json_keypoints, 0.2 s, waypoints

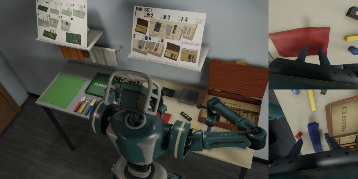R 337 -303 125, 0 1 -100, 100 0 0, 76. L 358 38 62, 0 5 -100, -39 -92 -4, 37. Base. Camera -568 -419 1512, 56 36 -75, 39 -91 -15
{"right": {"points": [337.6, -304.5, 245.2, 289.4, -303.2, 125.3, 385.1, -303.5, 125.1]}, "left": {"points": [357.7, 32.4, 182.1, 346.7, 11.8, 61.0, 368.7, 64.3, 63.5]}, "base": [0.0, 0.0, 0.000]}

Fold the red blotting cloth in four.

{"right": {"points": [343.7, -331.6, 240.0, 289.0, -331.1, 123.0, 384.5, -331.7, 117.5]}, "left": {"points": [358.3, 14.3, 173.1, 351.4, -7.4, 51.9, 365.8, 47.6, 54.5]}, "base": [0.4, -0.4, 0.001]}
